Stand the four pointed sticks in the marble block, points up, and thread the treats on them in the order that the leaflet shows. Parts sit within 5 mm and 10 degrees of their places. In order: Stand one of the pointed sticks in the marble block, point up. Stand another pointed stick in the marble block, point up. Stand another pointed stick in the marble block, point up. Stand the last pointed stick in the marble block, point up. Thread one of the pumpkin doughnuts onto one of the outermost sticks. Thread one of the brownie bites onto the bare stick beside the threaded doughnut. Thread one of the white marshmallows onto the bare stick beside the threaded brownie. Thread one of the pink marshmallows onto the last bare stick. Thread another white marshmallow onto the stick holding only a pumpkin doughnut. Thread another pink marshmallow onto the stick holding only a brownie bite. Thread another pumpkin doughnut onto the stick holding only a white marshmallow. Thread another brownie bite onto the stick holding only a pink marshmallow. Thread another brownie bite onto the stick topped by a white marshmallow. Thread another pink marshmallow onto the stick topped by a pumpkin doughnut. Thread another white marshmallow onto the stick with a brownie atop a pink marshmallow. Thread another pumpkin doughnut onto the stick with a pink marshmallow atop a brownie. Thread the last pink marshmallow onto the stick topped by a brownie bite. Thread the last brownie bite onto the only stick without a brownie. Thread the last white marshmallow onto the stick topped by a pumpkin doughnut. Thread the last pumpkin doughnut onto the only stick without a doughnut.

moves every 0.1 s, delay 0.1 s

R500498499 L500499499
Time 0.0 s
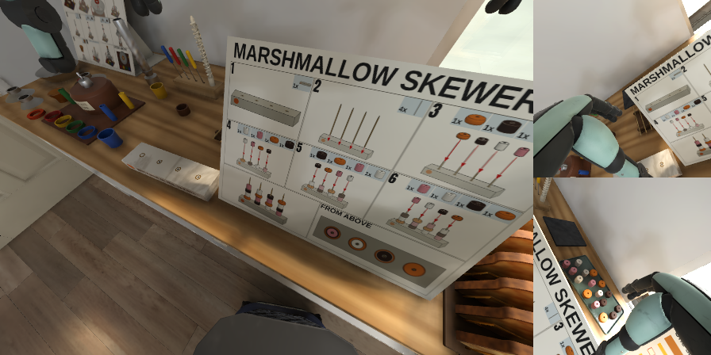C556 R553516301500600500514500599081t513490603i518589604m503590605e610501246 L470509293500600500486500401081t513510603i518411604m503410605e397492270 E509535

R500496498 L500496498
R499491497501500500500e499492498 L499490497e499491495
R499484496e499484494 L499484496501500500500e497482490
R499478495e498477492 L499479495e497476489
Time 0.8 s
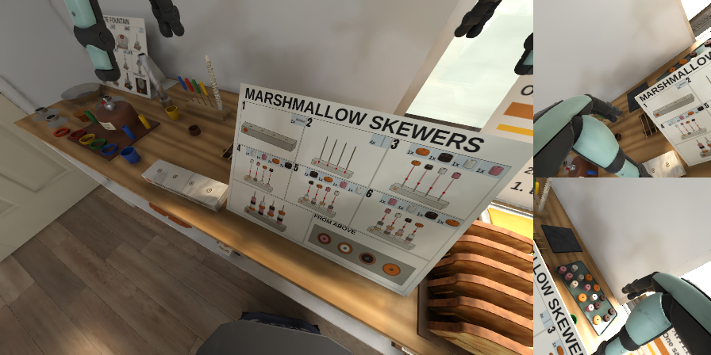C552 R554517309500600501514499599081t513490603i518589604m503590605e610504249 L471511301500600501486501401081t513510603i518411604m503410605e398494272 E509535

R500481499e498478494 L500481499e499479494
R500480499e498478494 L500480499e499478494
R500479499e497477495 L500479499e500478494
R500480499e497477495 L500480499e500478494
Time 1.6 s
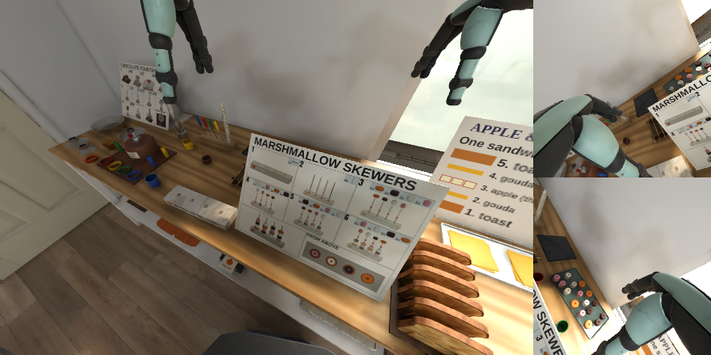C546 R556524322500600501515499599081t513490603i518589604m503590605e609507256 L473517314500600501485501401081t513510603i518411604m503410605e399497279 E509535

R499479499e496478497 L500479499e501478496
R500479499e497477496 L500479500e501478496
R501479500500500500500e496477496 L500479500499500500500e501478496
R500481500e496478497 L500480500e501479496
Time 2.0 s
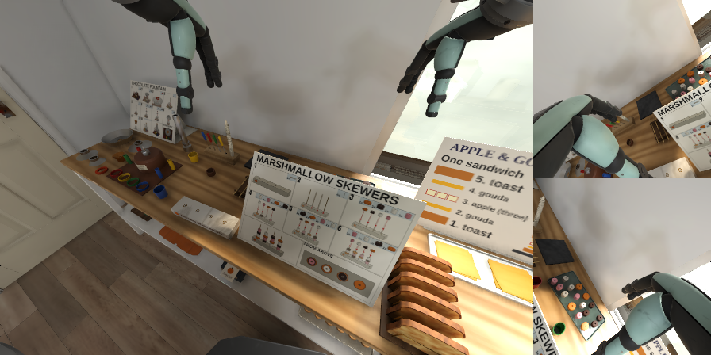C543 R557527328500600501515499599081t513490603i518589604m503590605e609508260 L474520321500600501485501401081t513510603i518411604m503410605e400499283 E509535

R500481500e496479498 L500481501e501480496
R500484501500500500500e497481498 L500484501e500481497
R500489501e498484499 L500489500e499484498
R500494500500500500500e499491500 L500495500
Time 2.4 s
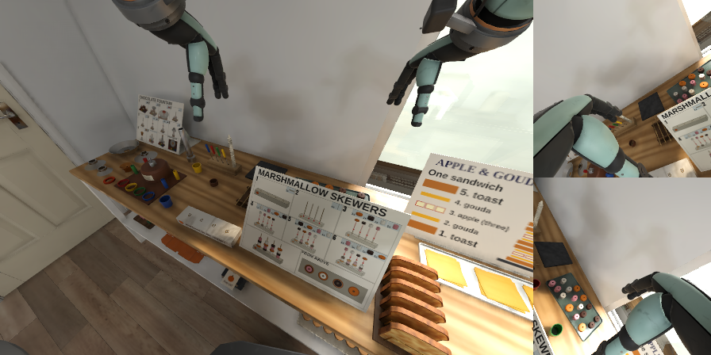C541 R558530334500600500515500599081t513490603i518589604m503590605e608509263 L475523326500600500485500401081t513510603i518411604m503410605e402500286 E509535

L500498500500500500500
R500499500
hold
hold
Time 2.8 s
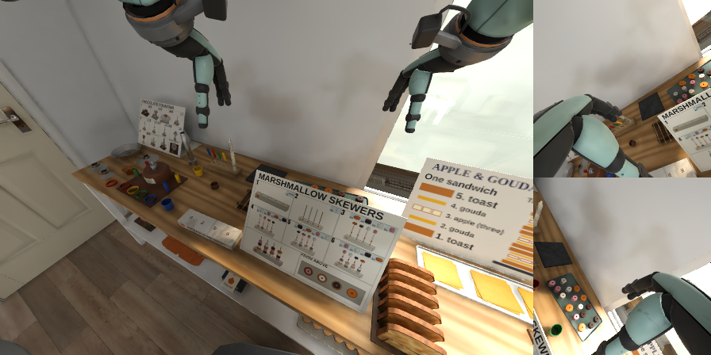C540 R558532335500600500515500599081t513490603i518589604m503590605e609509264 L476525328500600500485500401081t513510603i518411604m503410605e402500287 E509535

R499497497
B501502500
B502506501
B504511503
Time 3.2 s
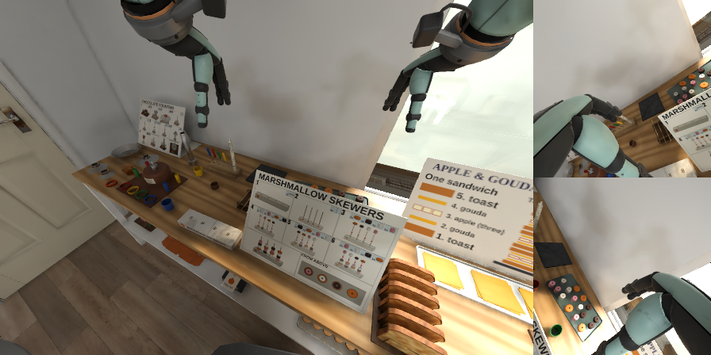C540 R558532335500600500515500599081t513490603i518589604m503590605e608509264 L476525328500600500485500401081t513510603i518411604m503410605e401499287 E509535

B506517505
B508523506
B510529507
B511534508
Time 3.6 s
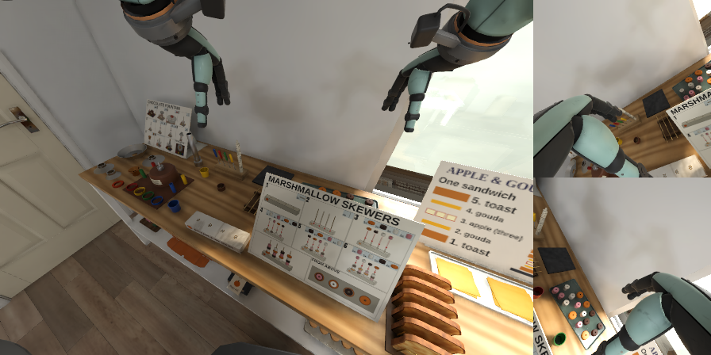C540 R558532335500600500515500599081t513490603i518589604m503590605e609509263 L475525328500600500485500401081t513510603i518411604m503410605e402500286 E509535

B513539510
B515544511
B516549512
L497499500 B517552513
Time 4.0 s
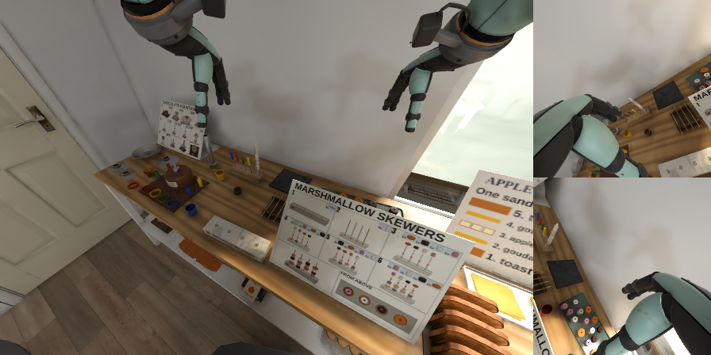C540 R558532335500600500515500599081t513490603i518589604m503590605e610509263 L475525328500600500485500401081t513510603i518411604m503410605e403500286 E509535

B519556514
B520559514
B521562515
B521565516
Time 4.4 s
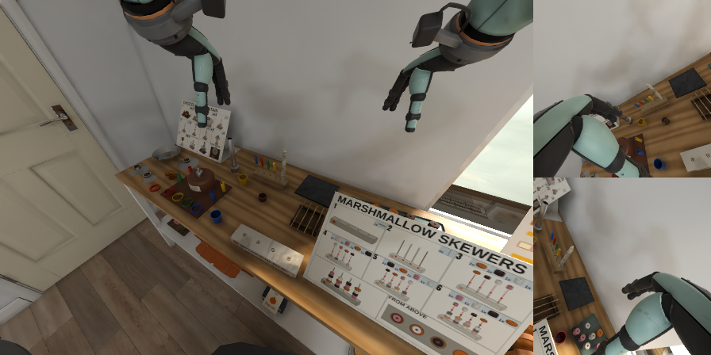C540 R558532335500600500515500599081t513490603i518589604m503590605e612509262 L475525328500600500485500401081t513510603i518411604m503410605e405499285 E509535

B522567517
B522567517
B523568517
B523569517
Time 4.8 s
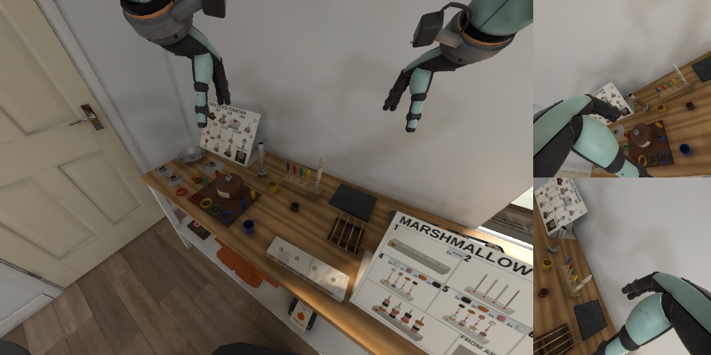C540 R558532335500600500515500599081t513490603i518589604m503590605e612509261 L476525328500600500485500401081t513510603i518411604m503410605e405499285 E509535

B523569517
B522568516
B522566516
B522564516
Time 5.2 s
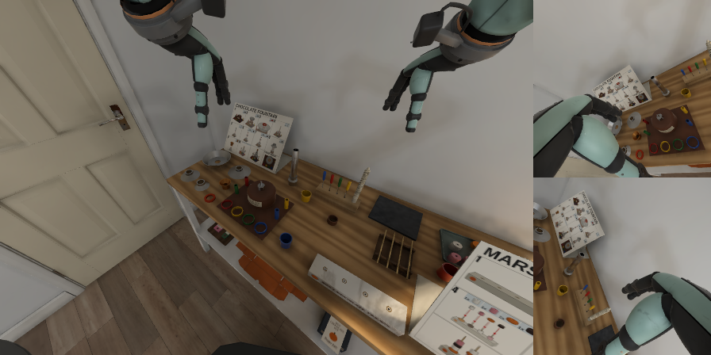C540 R558532335500600500515500599081t513490603i518589604m503590605e612509261 L476525328500600500485500401081t513510603i518411604m503410605e405499285 E509535

B521563516
B520560515
B519557514
B518554513
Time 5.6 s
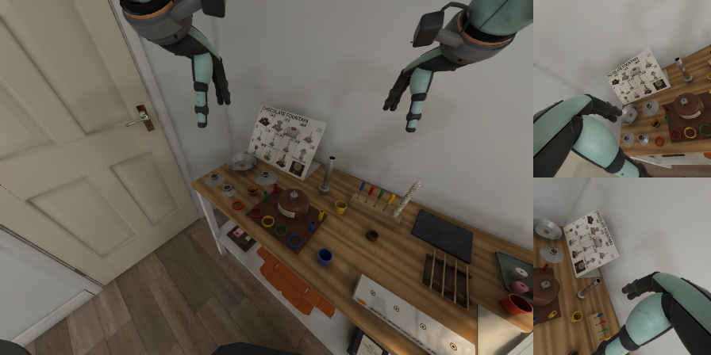C540 R558532335500600500515500599081t513490603i518589604m503590605e612509261 L476525328500600500485500401081t513510603i518411604m503410605e405499285 E509535

B516550512
B515545511
B514540510
B512535509
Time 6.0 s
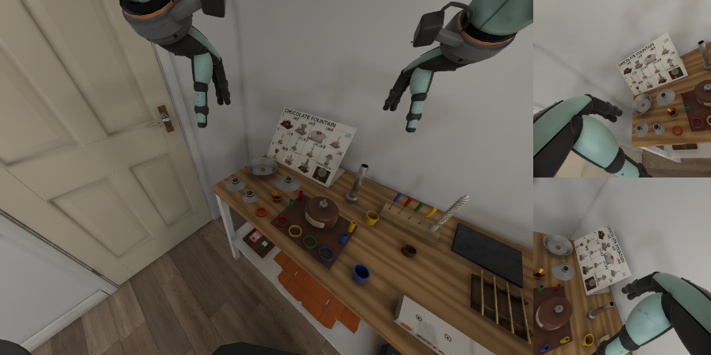C540 R558531335500600500515500599081t513490603i518589604m503590605e612509262 L476525327500600500485500401081t513510603i518411604m503410605e405499285 E509535

B510530507
B508525506
B507519505
B505514504
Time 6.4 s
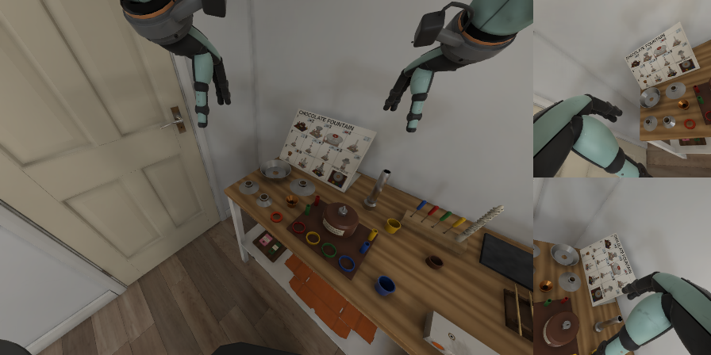C540 R559532335500600500515500599081t513490603i518589604m503590605e610509262 L476525327500600500485500401081t513510603i518411604m503410605e403499286 E509535

B502508502
hold
hold
hold
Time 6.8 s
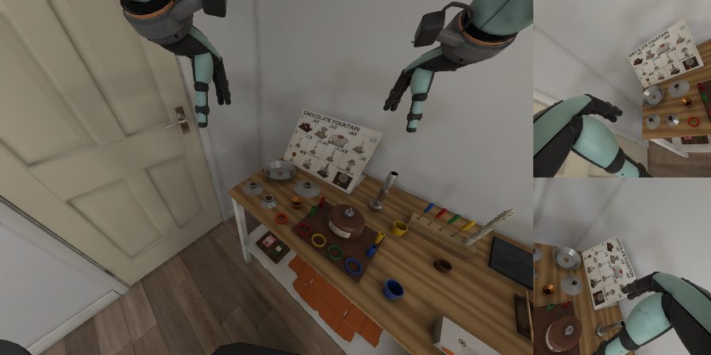C540 R559532335500600500515500599081t513490603i518589604m503590605e609509263 L476525327500600500485500401081t513510603i518411604m503410605e402499286 E509535

hold
hold
hold
hold
